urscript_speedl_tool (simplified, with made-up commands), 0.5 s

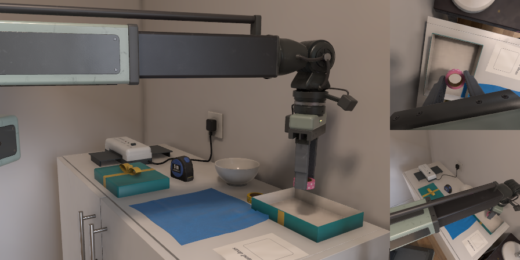R 234 241 768, -1 100 0, -53 0 -85, 43. Camera 330, 0 17 99, 100 0 0

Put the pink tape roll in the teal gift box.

speedl(in_tool([0.054, 0.012, 0.000, 0.01, 0.01, 0.02]), a=5)
rq_move(167)
